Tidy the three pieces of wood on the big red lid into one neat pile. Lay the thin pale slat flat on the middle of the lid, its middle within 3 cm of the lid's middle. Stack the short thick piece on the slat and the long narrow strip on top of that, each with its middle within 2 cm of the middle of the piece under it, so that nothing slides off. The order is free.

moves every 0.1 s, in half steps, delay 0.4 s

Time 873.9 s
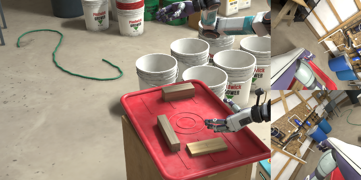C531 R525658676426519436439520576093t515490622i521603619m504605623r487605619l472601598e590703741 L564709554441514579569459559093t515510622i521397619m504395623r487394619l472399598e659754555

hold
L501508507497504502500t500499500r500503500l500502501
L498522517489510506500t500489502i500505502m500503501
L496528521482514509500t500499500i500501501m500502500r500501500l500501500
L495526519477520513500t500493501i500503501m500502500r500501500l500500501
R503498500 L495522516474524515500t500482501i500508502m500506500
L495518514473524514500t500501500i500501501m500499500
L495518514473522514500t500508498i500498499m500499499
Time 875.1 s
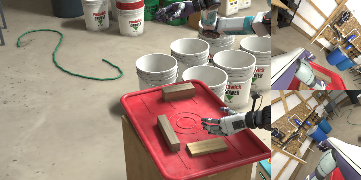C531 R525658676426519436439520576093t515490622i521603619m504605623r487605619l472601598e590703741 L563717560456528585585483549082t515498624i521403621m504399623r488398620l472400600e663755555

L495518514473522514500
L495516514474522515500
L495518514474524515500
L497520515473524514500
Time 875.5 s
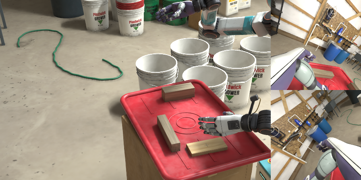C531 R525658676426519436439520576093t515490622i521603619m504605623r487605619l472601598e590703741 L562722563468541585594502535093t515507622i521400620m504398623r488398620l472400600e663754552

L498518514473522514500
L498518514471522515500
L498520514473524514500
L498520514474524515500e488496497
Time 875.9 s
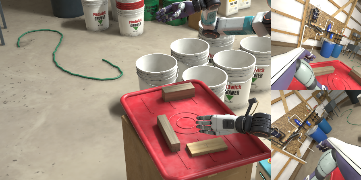C531 R525658676426519436439520576093t515490622i521603619m504605623r487605619l472601598e590703741 L562727566477555580597518516093t515507622i521400620m504398623r488398620l472400600e662752550

L498518514474522515500
L498518517473522514500
L499520516473524514500
L498520514473524514500
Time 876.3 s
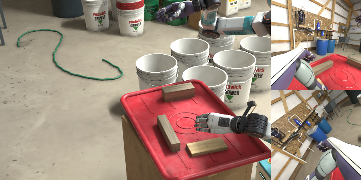C531 R525658676426519436439520576093t515490622i521603619m504605623r487605619l472601598e590703741 L561732569484569571595529493093t515507622i521400620m504398623r488398620l472400600e660750547

L498520514473522514500
L498520514474522515500
L500520513474524515500
L500520513473524514500
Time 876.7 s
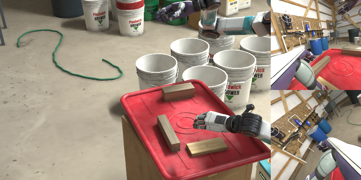C531 R525658676426519436439520576093t515490622i521603619m504605623r487605619l472601598e590703741 L561737572487580558588536470093t515507622i521400620m504398623r488398620l472400600e658749546

R500500500 L500522513473524514500
R501500502 L500522513473524514500
R501498502 L500522513474522515500
L500522513474522515500
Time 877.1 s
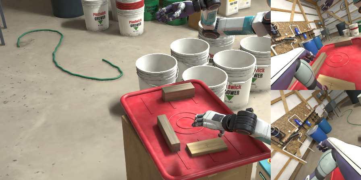C531 R525658675426519435439520576093t515490622i521603619m504605623r487605619l472601598e590703741 L561742574486589544577537448093t515507622i521400620m504398623r488398620l472400600e656747545

L501524512473524514500
L501524512473524514500
L502524509474522515500
L502524509474522515500
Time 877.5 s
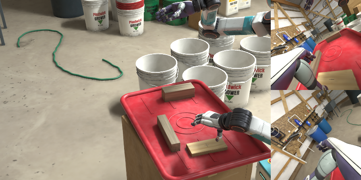C531 R525658676426519436439520576093t515490622i521603619m504605623r487605619l472601598e590703741 L561747576482594528562533429093t515507622i521400620m504398623r488398620l472400600e654746543

L502524509473524514500
L502526509471524515500
L502530509474522515500
L502536506479518512500
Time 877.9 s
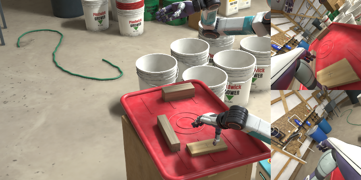C531 R525658676426519436439520576093t515490622i521603619m504605623r487605619l472601598e590703741 L560753578475596512545522413093t515507622i521400620m504398623r488398620l472400600e653745542

L502540503485512507500
L501532502492506503500e509510511
L501514502
hold
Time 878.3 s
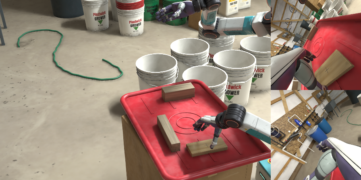C531 R525658676426519436439520576093t515490622i521603619m504605623r487605619l472601598e590703741 L560759579465594498527508404093t515507622i521400620m504398623r488398620l472400600e653744541

hold
hold
hold
R503498500 L501496502
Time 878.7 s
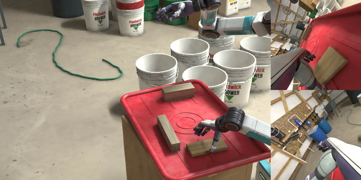C531 R525658676426519436439520576093t515490622i521603619m504605623r487605619l472601598e590703741 L560765579463593494523503403093t515507622i521400620m504398623r488398620l472400600e655746543

hold
hold
L500500500
L500514500
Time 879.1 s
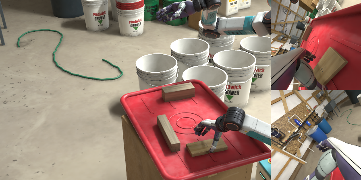C531 R525658676426519436439520576093t515490622i521603619m504605623r487605619l472601598e590703741 L561765580463593495523503403093t515507622i521400620m504398623r488398620l472400600e655746543

L503528500
L505530504
L502526503
L501516502
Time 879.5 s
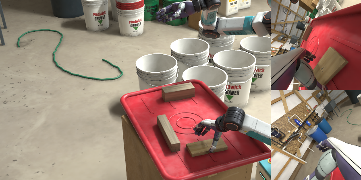C531 R525658676426519436439520576093t515490622i521603619m504605623r487605619l472601598e590703741 L560765580463593494523504403093t515507622i521400620m504398623r488398620l472400600e655746543

R500500500
hold
Lt503500500
hold
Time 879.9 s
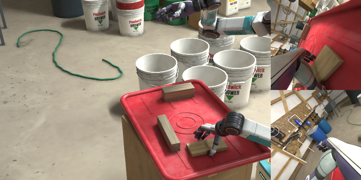C531 R525658676426519436439520576093t515490622i521603619m504605623r487605619l472601598e590703741 L561771580463593494523503403093t514507622i521400620m504398623r488398620l472400600e657747544

hold
R500498500 Lt504499501
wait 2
Lt505499501
Lt505499500
hold
Lt505499500
Lt506499500
L502504499
hold
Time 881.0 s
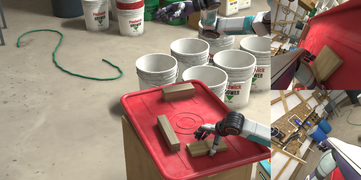C531 R525658676426519436439520576093t515490622i521603619m504605623r487605619l472601598e590703741 L561771580463593494523503403093t514507622i521400620m504398623r488398620l472400600e657747544

L502496499
L502480499t506499501
L500468500
L500464500t499500500
L500472500t496501500
hold
L500496500
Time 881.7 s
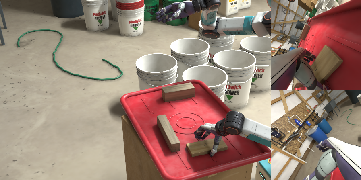C531 R525658676426519436439520576093t515490622i521603619m504605623r487605619l472601598e590703741 L561769580463593494523503403093t519507622i521400620m504398623r488398620l472400600e657747543

hold
hold
hold
hold
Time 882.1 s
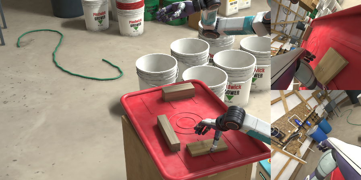C531 R525658676426519436439520576093t515490622i521603619m504605623r487605619l472601598e590703741 L561764580463593494523503403093t516507622i521400620m504398623r488398620l472400600e655745542

L499500498
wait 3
L501516502
L501534502
L501538502
L500530500
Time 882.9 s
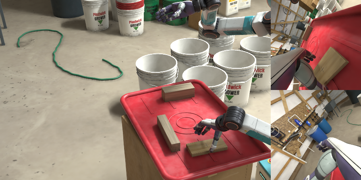C531 R525658676426519436439520576093t515490622i521603619m504605623r487605619l472601598e590703741 L561764580463593495523504403093t516507622i521400620m504398623r488398620l472400600e655745542

L502516499
L502508499
Lt502498500
Lt503498500
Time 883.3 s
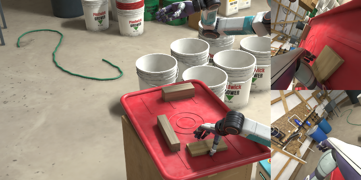C531 R525658676426519436439520576093t515490622i521603619m504605623r487605619l472601598e590703741 L561770580463593495523504403093t515508622i521400620m504398623r488398620l472400600e656746543

hold
L500504500
Lt504498501
hold
Lt505498501
hold
Lt505497501
Lt506497501
hold
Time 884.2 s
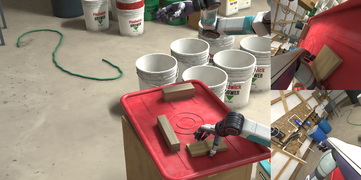C531 R525658676426519436439520576093t515490622i521603619m504605623r487605619l472601598e590703741 L561771580463593493523502403093t513508622i521400620m504398623r488398620l472400600e657747543

Lt506496501
hold
Lt507496501
Lt505496500i500501500r500501500l500501500
Lt502494500i500504501m500504499r500505500l500503502
Lt501492500i500507502m500507500r500508500l500506503
Lt501489501i500506502m500510500r500510500
Lt502488500i500507501m500510500r500510500l501506503
Lt503488500i500508501m500511500r500509500l501507502
Lt503489500i500508501m500504500r500504500l500504501
Lt504496501m500504500r500503500l500502501
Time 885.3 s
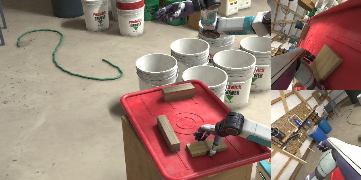C531 R525658676426519436439520576093t515490622i521603619m504605623r487605619l472601598e590703741 L561771580463593493523502403084t512503622i521405621m504403623r488404620l472405602e657747543

Lt504495501i500506501m500502500r500504500l500502501
Lt504477499i499515500m500507499r500506500l500505502
Lt506461493i499523499m500511498r500504500l500506502
Lt506455489i499525498m500512498r500505499
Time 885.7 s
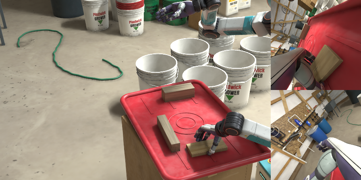C531 R525658676426519436439520576093t515490622i521603619m504605623r487605619l472601598e590703741 L561771580463593494523503403068t511496621i521412623m504413623r488414620l472412604e657747543

Li500525497m500513498r500505499
L501490502t506459490i500524497l500503501
L501470502t506464492i499522498m500513498r500503500
L498440504501498502500t505471495i499520499m500510499
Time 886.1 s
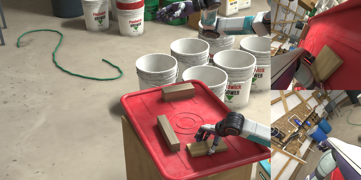C531 R525658676426519436439520576093t515490622i521603619m504605623r487605619l472601598e590703741 L561771580463593494523503403065t511495622i521415623m504415623r488417620l472417606e657747543

L497422510501496502500t502480497i499515500m500508499r500501501e474488495
L496444508t500486498i500512501m500506500r500499500
L498478504t499490498i500510500m500505499r500499500
Lt498493499i500509501m500504500
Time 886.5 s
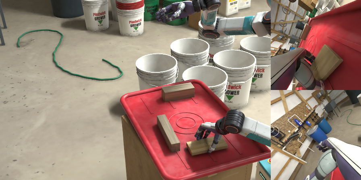C531 R524658676426519436439520576093t515490622i521603619m504605623r487605619l472601598e590703741 L561767580463593494524503403064t514493623i521414622m504414623r487421619l472420607e656746543

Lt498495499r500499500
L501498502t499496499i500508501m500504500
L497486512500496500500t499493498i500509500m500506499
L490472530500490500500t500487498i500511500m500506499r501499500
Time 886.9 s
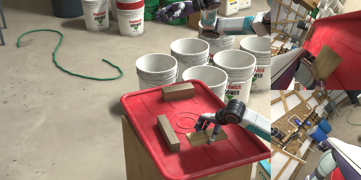C531 R525658676426519436439520576093t515490622i521603619m504605623r487605619l472601598e590704741 L560757581463593494525504403065t514493623i521413623m504413623r487421619l472420607e652744542

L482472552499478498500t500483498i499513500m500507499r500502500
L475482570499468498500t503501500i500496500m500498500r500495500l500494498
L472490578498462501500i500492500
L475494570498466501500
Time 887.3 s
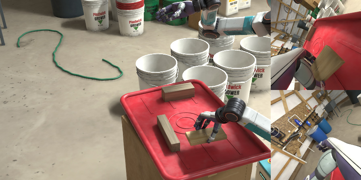C531 R525658676426519436439520576093t515490622i521603619m504605623r487605619l472601598e590703741 L559755583462592493527504404060t512491622i521417623m504416623r487420619l472420607e652744542

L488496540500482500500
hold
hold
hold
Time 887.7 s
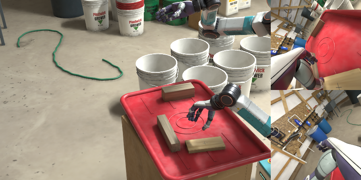C531 R525658676426519436439520576093t515490622i521603619m504605623r487605619l472601598e590703741 L554752598466593483549503413056t515488622i521417623m504416622r487416619l472415606e644747551

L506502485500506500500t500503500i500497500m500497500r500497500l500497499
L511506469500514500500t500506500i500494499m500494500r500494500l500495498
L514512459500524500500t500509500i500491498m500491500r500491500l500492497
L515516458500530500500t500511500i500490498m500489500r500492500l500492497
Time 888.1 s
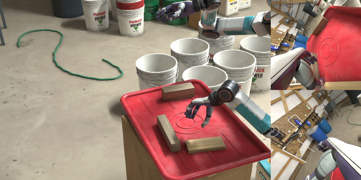C531 R525658676426519436439520576093t515490622i521603619m504605623r487605619l472601598e590703741 L553752601467593482553502415058t515489622i521416623m504416622r487415619l472414605e641748555

L516516455500532500500t500511500i500490498m500489500r500492500l500492496
L516518455501532502500t500509500i500492498m500491500r500492500l500494497
L514524459501530502500
L512530466502528499500r500496500
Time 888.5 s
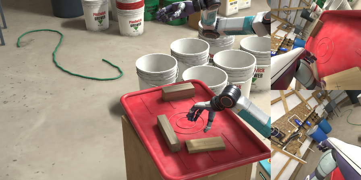C531 R525658676426519436439520576093t515490622i521603619m504605623r487605619l472601598e590704741 L556754594465593486542502409073t515496622i521408622m504408623r487408619l472408603e644747550

L509532475502520499500
L505530486500512500500
L504520495
hold
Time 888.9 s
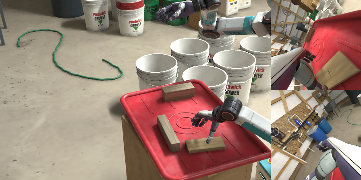C531 R525658676426519436439520576093t515490622i521603619m504605623r487605619l472601598e590704741 L558759585462592496519503402093t515506622i521399620m504398623r487399619l472401600e649743542

hold
hold
L500516503
L500532503500498500500
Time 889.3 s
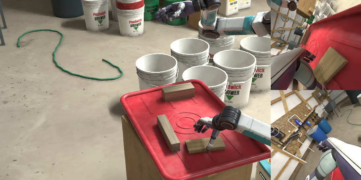C531 R525658676426519436439520576093t515490622i521603619m504605623r487605619l472601598e590704741 L559764583462592499511504401093t515507622i521399620m504398623r487397619l472401600e651743541

L501536502
L501530502
L501516502
hold
L500506500
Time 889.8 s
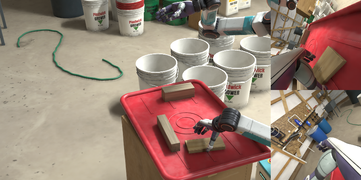C531 R525658676426519436439520576093t515490622i521603619m504605623r487605619l472601598e590704741 L559767583462593499512503401093t515507622i521399620m504398623r487397619l472401600e652744542

hold
L500504500t503500500
hold
Lt504499501
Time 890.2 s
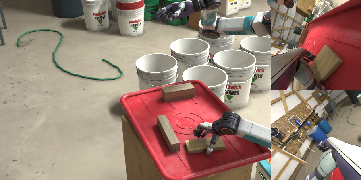C531 R525658676426519436439520576093t515490622i521603619m504605623r487605619l472601598e590703741 L559771583462592498512503401093t513507622i521399620m504398623r487397619l472401600e653745542

hold
hold
Lt505499500
hold
hold
Lt505499501
Lt506499501
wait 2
Lt504498500i500501500m500502500r500502500l500501500
Lt502495500i500504501m500506500r500505500l500503502
Lt501492500i500507502m500509500r500508500l500506503
Lt501489500i500507502m500511500r500510500
Lt502488500i500506501m500511500r500511500l500506503
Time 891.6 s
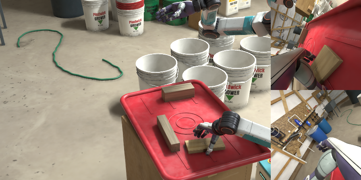C531 R525658676426519436439520576093t515490622i521603619m504605623r487605619l472601598e590704741 L559771583462592497512502401093t514507622i521399620m504398623r487397619l472401600e653745542

Lt503488500i500507501m500505500r500505500l500507503
Lt503490500i500509501m500505500r500505500l500504502
Lt503492501i500510501r500504500l500504501
Lt504477499i499516501m500508500r500507500l500506502
